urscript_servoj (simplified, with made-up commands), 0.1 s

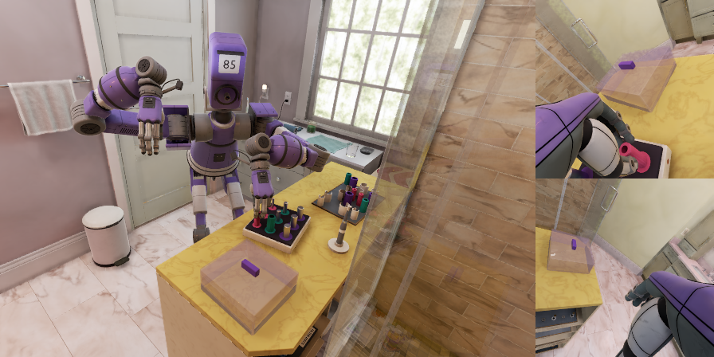R joints 158 67 -65 125 95 -110 63, 419 -251 289, 0 0 -100, 99 -14 0, 96, tips 15 -12 123, 21 106 124, 4 106 125, -13 107 122. L joints 118 30 -68 114 51 -99 71, 560 44 91, 0 0 -100, -100 3 0, 18, tips 15 -30 125, 24 -62 126, 6 -64 126, -10 -43 56. Torso joints 219. Base. Camera 1283 -199 621, -83 31 -47, 30 95 8
right: servoj([2.7500, 1.1700, -1.1401, 2.1749, 1.6537, -1.9229, 1.1054])
right: rq_move(0)
right: set_thumb([0.015, -0.012, 0.123])
right: set_index([0.021, 0.106, 0.124])
right: set_middle([0.004, 0.106, 0.125])
right: set_ring([-0.013, 0.107, 0.122])
left: servoj([2.0663, 0.5301, -1.1870, 1.9821, 0.8987, -1.7247, 1.2336])
left: rq_move(207)
left: set_thumb([0.015, -0.030, 0.125])
left: set_index([0.024, -0.062, 0.126])
left: set_middle([0.006, -0.064, 0.126])
left: set_ring([-0.010, -0.043, 0.056])
set_torso([0.219])
set_base([0.000, 0.000, 0.0000])

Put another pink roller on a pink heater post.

left: servoj([2.1183, 0.5245, -1.1769, 1.9697, 0.9469, -1.7498, 1.2373])
left: rq_move(177)
left: set_thumb([0.015, -0.025, 0.125])
left: set_index([0.024, -0.069, 0.126])
left: set_middle([0.006, -0.069, 0.126])
left: set_ring([-0.010, -0.041, 0.062])
